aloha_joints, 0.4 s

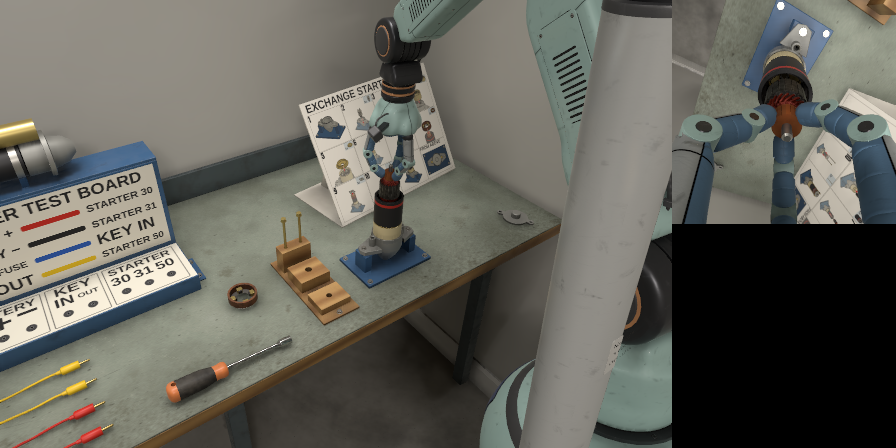R joints 10 26 98 3 50 -8, 497 -82 228, 0 2 -100, 100 -5 0, 17, tips 0 -15 146, 16 10 146, -14 8 146. Torso joints 305. Base. Camera -173 501 744, 67 -45 -59, -56 -83 -1
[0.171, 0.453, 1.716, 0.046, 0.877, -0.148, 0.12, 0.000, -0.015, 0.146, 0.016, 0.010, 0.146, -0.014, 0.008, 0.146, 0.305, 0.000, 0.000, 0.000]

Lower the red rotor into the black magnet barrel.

[0.173, 0.465, 1.726, 0.049, 0.853, -0.154, 0.02, 0.000, 0.005, 0.135, -0.009, -0.007, 0.128, 0.010, -0.006, 0.130, 0.305, 0.000, 0.000, 0.000]
